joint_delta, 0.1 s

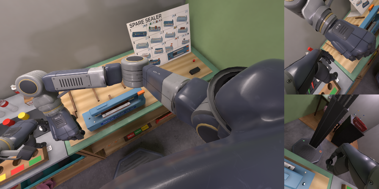R joints -15 67 -71 60 97 -105 -103, 324 116 159, -1 -1 -100, -100 2 1, 9, tips 15 30 124, 15 63 125, 7 45 62, -10 43 56, -22 42 51. L joints 92 68 -101 133 54 -62 21, 362 226 186, 0 -1 -100, -93 38 0, 38, tips 15 -21 124, 24 -74 125, 6 -73 125, -10 -40 66, -21 -39 59. Torso joints 617. Base. Head -30 60. Camera 90 -29 682, 43 -25 -87, -50 -87 0

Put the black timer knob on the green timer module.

R498498495416476494403491t502514496i502487496m500500500r500500500l500500500 L497499500500498499502499t500500500i500500500m500500500r500500499l500500499 B500500500
